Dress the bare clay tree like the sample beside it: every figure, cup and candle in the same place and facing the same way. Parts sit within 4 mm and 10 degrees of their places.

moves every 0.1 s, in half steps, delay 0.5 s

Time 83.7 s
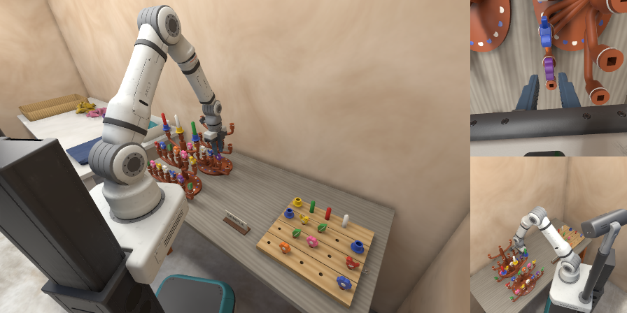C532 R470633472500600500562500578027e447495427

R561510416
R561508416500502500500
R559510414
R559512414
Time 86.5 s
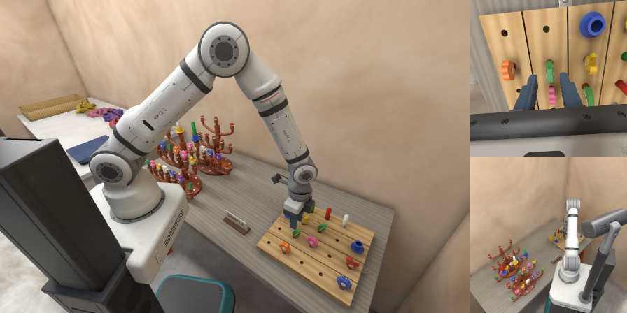C532 R542649372500600500564500577031e495509371

R500532500
R500516500
R500504500
hold
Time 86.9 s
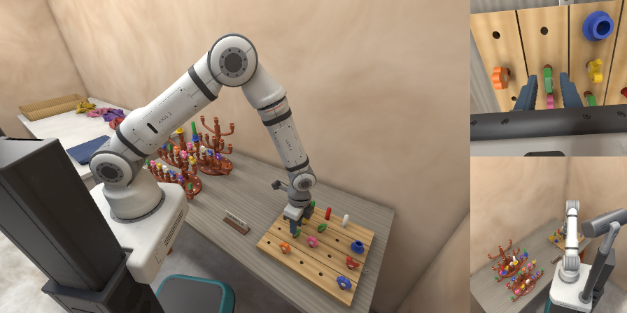C532 R543658372500600500563500577031e499514371

R500498500500500500469
hold
hold
hold
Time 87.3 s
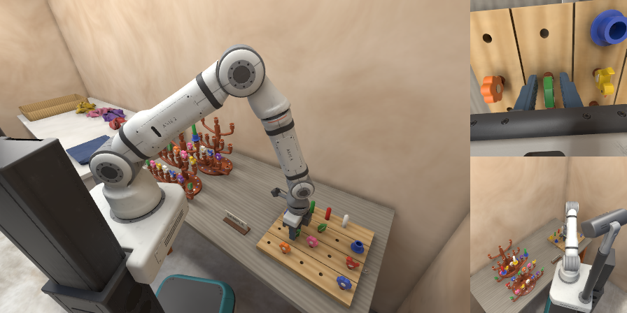C532 R542664372500600500563500577031e503520371

hold
hold
R500496500
R500478500
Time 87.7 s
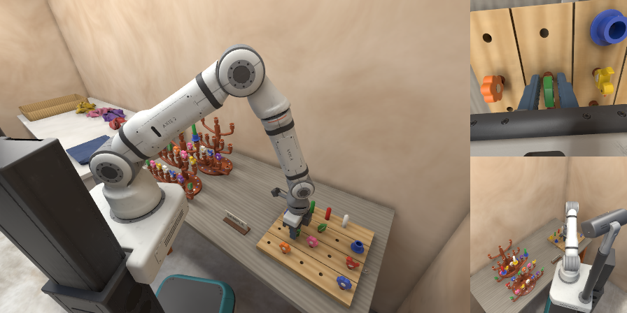C532 R542664372500600500563500577019e503520371

R499458502
R489450514
R480452532
R464464556
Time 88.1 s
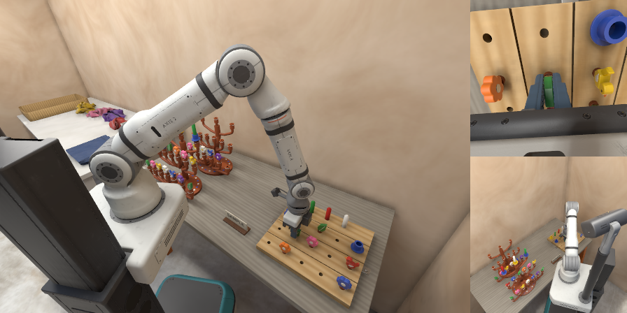C532 R542664372500600500563500577011e502520371

R451476573
R444482583
R443480585
R444478583
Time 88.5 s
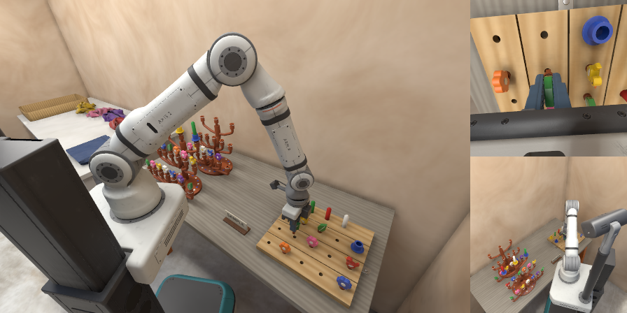C532 R541655374500600500563499577011e499514372

R444476583
R443478585
R443480585
R444480583502498501500
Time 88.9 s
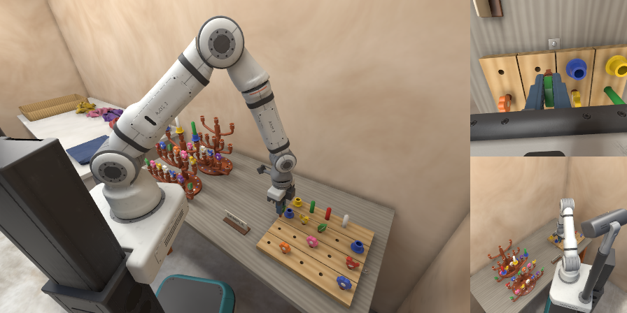C532 R530650390500600500563500577011e492507381

R444480583
R443480585
R443480585
R444480583
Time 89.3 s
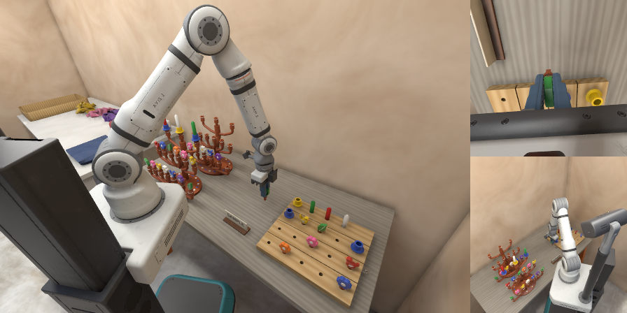C532 R518645409501600500563500577011e483501393

R446480584
R445482586
R443482585500498500500
R444478583
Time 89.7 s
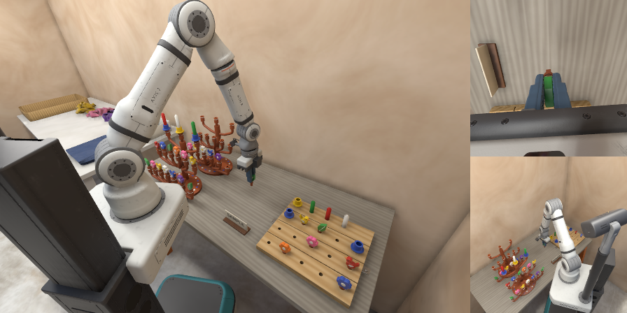C532 R506640427501600500563500578011e474497404

R446478582
R451484573501500503500
R460494562
R475508539502500501500
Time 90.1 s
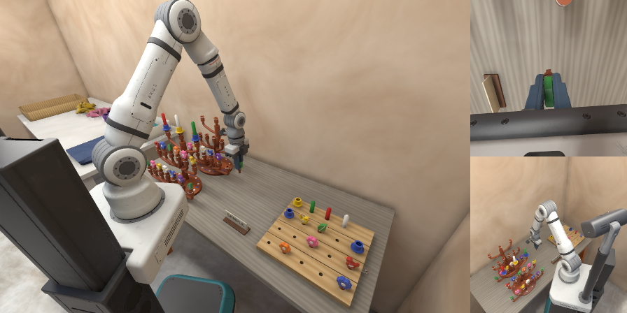C532 R493636446501600500563500578011e463495414

R489518517
R497512505
hold
hold
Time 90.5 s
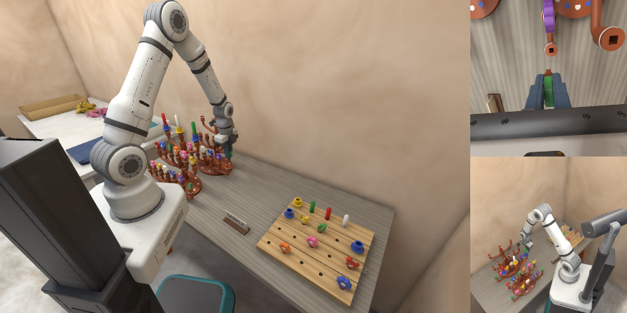C532 R482633463500600499562500578011e454494421

R501500498
hold
hold
R499512497
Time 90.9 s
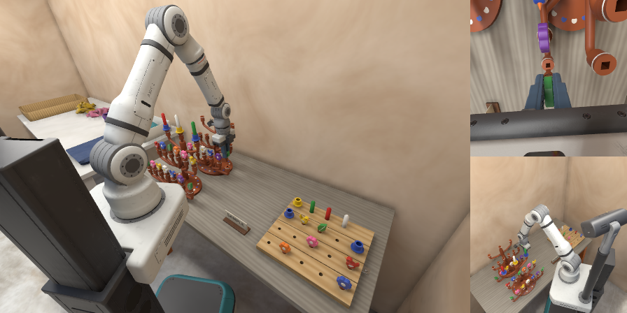C532 R480635466500600500562500578011e453496425

R499524497
R501528498
R500526500
R500526500
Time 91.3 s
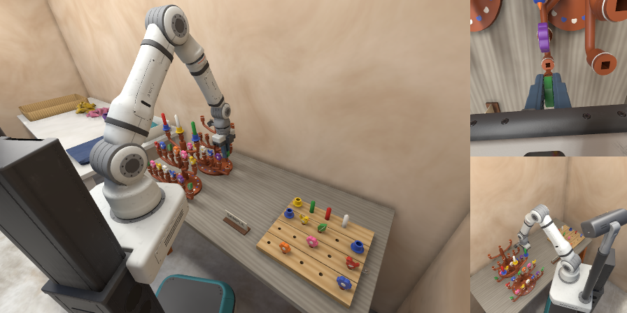C532 R480635466500600500562500578011e453496425

R500526500
R500526500
R500524500
R500514500
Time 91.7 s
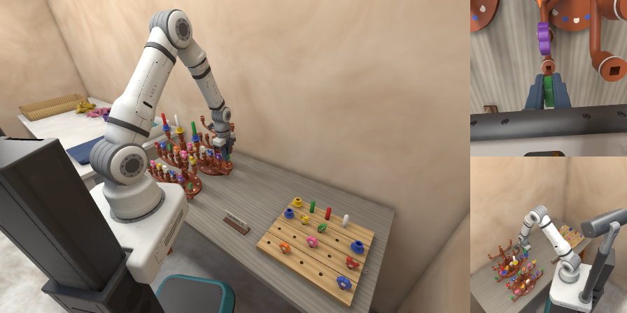C532 R480640466500600500562500578011e454499427

hold
hold
R500502500500500500515
hold
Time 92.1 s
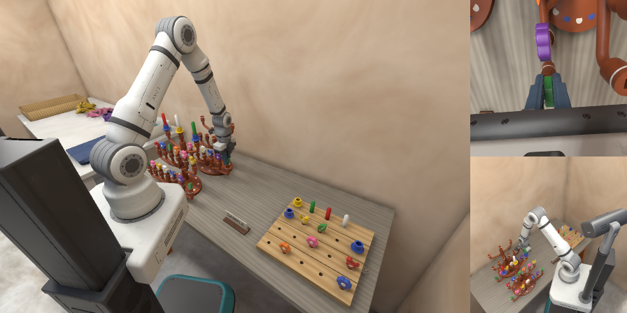C532 R480646466500600500562500578011e457503430

hold
hold
R499490497
R499474497
R500460500
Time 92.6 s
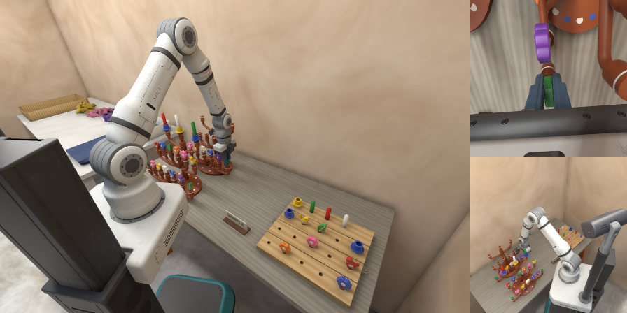C532 R480647466500600500562500578013e457504431

R500452500
R505454492
R517460477
R534474458
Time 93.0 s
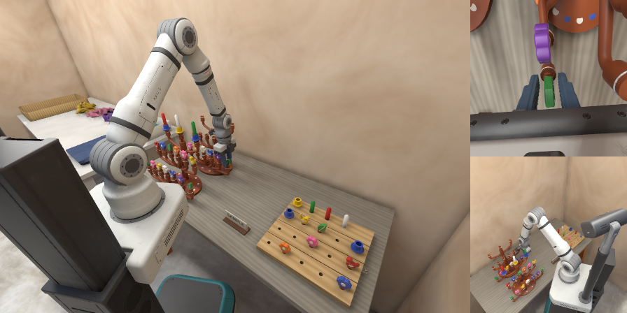C532 R480646466500600500562500578026e457503431

R551494435
R562508421500500500508
R567514417
R565514416
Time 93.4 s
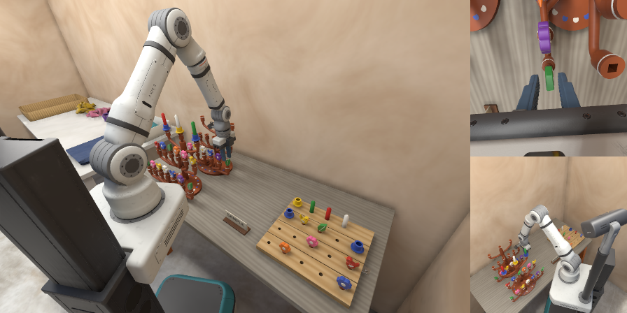C532 R480637465500600500562500578026e454497426

R567512414
R567510414
R567508414
R568506415498502499500
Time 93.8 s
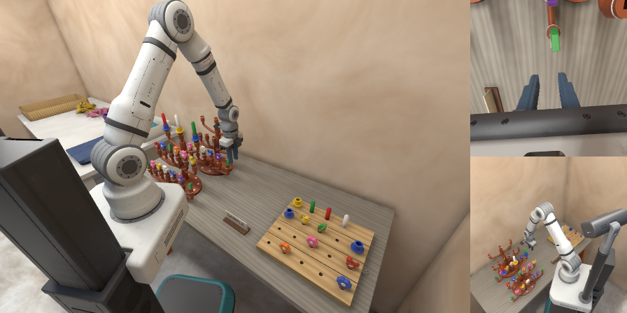C532 R490635453500600500562500578029e459494417

R568508415
R568508415
R567510414
R567510414
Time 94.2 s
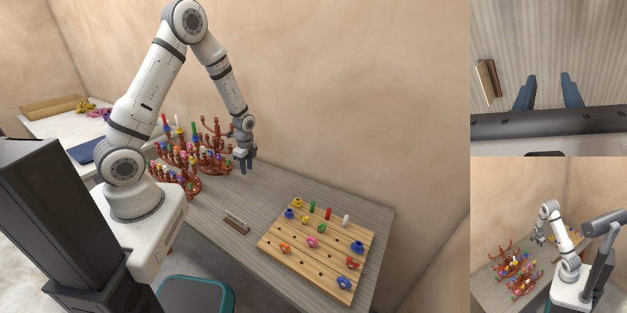C532 R505637434500600501562500578034e470496408

R567510414
R568510415
R568508415498502499500
R567508414
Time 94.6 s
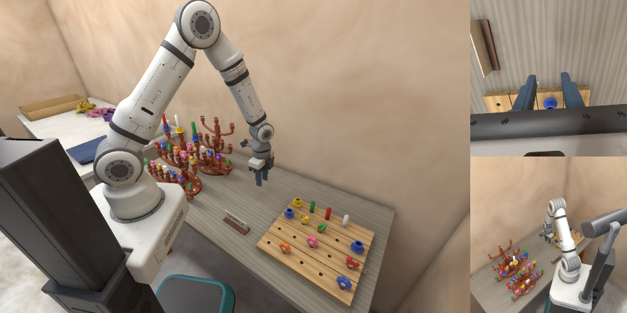C532 R520639416500600501563500578034e479498397

R567510414
R568512415
R568512415
R567510414
